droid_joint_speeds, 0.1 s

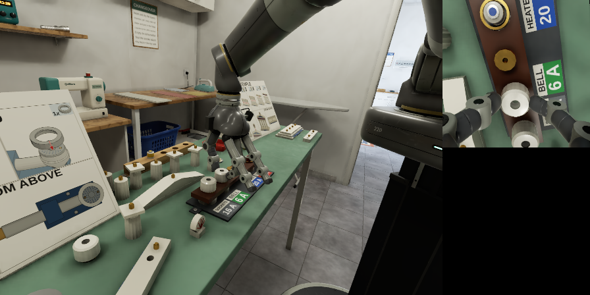R joints -31 71 -75 122 58 79 135, 456 -210 72, 0 -1 -100, -44 90 -1, 33, tips 0 -30 175, 30 126 156, 0 26 178, -30 126 156. Torso joints 839. Base. Camera 637 325 340, -29 -89 -34, -96 28 7

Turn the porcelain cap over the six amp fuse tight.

[-0.06, 0.08, -0.06, 0.03, 0.05, 0.06, 0.35, 0.88, 0.000, 0.000, 0.000, 0.000, 0.000, 0.000, 0.000, 0.000, 0.000, 0.000, 0.000, 0.000, -0.001, 0.000, 0.000, 0.00]
